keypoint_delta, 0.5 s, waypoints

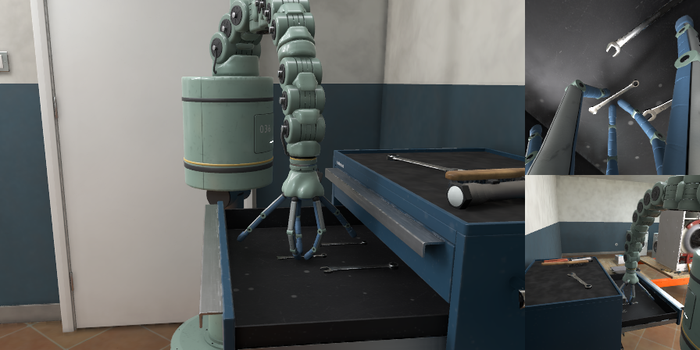R 90 387 980, 0 100 0, 11 0 -99, 21, tips 0 -17 192, 137 -45 166, 10 14 191, -10 13 192, -138 -45 166. Camera 400, 0 20 98, 100 0 0

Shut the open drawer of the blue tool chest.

R497488499499500505502500496t500500499i501500499m500500500r500500500l500500500
